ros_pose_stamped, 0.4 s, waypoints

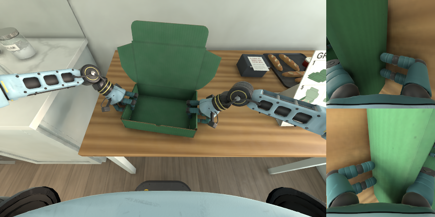R 418 -121 17, 10 57 -81, 14 80 58, 18, tips 19 -17 107, 19 16 108, -19 16 108, -19 -16 106. L 460 139 18, -10 -58 -81, 12 80 -59, 11, tips 19 7 106, 19 -21 109, -19 -20 109, -19 7 106. Base. Head 0 56. Camera 125 0 515, 56 0 -83, 0 -100 0
right_pose: {position: {x: 0.4182, y: -0.1205, z: 0.0166}, orientation: {x: 0.080, y: 0.949, z: 0.305, w: 0.024}}
right_gripper: {position: 0.0176}
right_thumb: {thumb_x: 0.0186, thumb_y: -0.0173, thumb_z: 0.1070}
right_index: {index_x: 0.0186, index_y: 0.0164, index_z: 0.1080}
right_middle: {middle_x: -0.0186, middle_y: 0.0161, middle_z: 0.1085}
right_ring: {ring_x: -0.0186, ring_y: -0.0162, ring_z: 0.1059}
left_pose: {position: {x: 0.4595, y: 0.1392, z: 0.0177}, orientation: {x: -0.074, y: -0.948, z: 0.309, w: 0.027}}
left_gripper: {position: 0.0112}
left_thumb: {thumb_x: 0.0186, thumb_y: 0.0069, thumb_z: 0.1062}
left_index: {index_x: 0.0186, index_y: -0.0206, index_z: 0.1085}
left_middle: {middle_x: -0.0186, middle_y: -0.0199, middle_z: 0.1087}
left_ring: {ring_x: -0.0186, ring_y: 0.0069, ring_z: 0.1061}
base: {forward: 0.0000, left: 0.0000, turn_left: 0.000}
head: {pan: 0.002, tilt: 0.977}

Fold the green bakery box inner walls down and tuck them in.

right_pose: {position: {x: 0.4164, y: -0.1236, z: 0.0045}, orientation: {x: 0.083, y: 0.974, z: 0.209, w: 0.015}}
right_gripper: {position: 0.0217}
right_thumb: {thumb_x: 0.0186, thumb_y: -0.0189, thumb_z: 0.1069}
right_index: {index_x: 0.0186, index_y: 0.0180, index_z: 0.1080}
right_middle: {middle_x: -0.0186, middle_y: 0.0176, middle_z: 0.1085}
right_ring: {ring_x: -0.0186, ring_y: -0.0178, ring_z: 0.1059}
left_pose: {position: {x: 0.4593, y: 0.1387, z: 0.0090}, orientation: {x: -0.076, y: -0.966, z: 0.247, w: 0.021}}
left_gripper: {position: 0.0000}
left_thumb: {thumb_x: 0.0186, thumb_y: 0.0052, thumb_z: 0.1049}
left_index: {index_x: 0.0186, index_y: -0.0161, index_z: 0.1061}
left_middle: {middle_x: -0.0186, middle_y: -0.0153, middle_z: 0.1054}
left_ring: {ring_x: -0.0186, ring_y: 0.0023, ring_z: 0.1038}
base: {forward: 0.0001, left: -0.0001, turn_left: 0.000}
